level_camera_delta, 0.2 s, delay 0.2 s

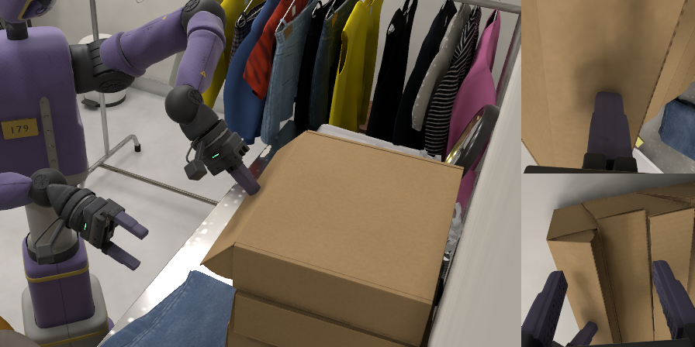R -157 696 757, 85 26 -46, -23 97 12, 68. L 22 661 881, 65 71 -26, -66 71 26, 0. Camera 1990, 3 58 81, 100 -6 0

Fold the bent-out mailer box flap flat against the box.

R500500500 L514526495500500500501
